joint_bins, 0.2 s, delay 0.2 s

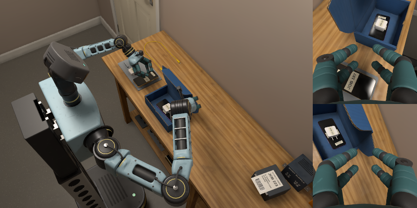R joints 85 67 -77 125 -103 61 -101, 503 -155 238, 52 38 -76, 84 -39 38, 26, tips 19 -21 131, 19 21 131, -19 21 131, -19 -21 131. L joints 16 57 -14 111 -88 68 -133, 485 205 139, 29 -68 -67, -92 -40 0, 26, tips 19 21 131, 19 -21 131, -19 -21 131, -19 22 131. Torso joints 701. Base. Camera 26 -693 1252, 28 50 -82, 85 -53 -3

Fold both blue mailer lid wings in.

116 127 130 98 166 122 94 59 128 128 128 128 128 128 128 128 128 128 128 128 155 117 115 110 121 137 131 61 128 128 128 128 128 128 128 128 128 128 128 128 128 128 128 128
